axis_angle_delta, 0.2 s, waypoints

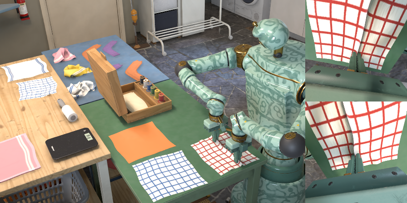R 377 -70 813, 0 1 -100, 100 1 0, 2. L 379 106 813, 0 0 -100, -100 -1 0, 2. Base. Camera 1269 1160 1966, -36 -77 -52, -89 45 -5

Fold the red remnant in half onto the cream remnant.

right position: -0.2 0.0 0.7; rotation: 0.96 0.22 -0.20 0.1; gripper: 0.3
left position: -0.1 0.1 0.7; gripper: 0.3
base: 0.0 0.0 0.0
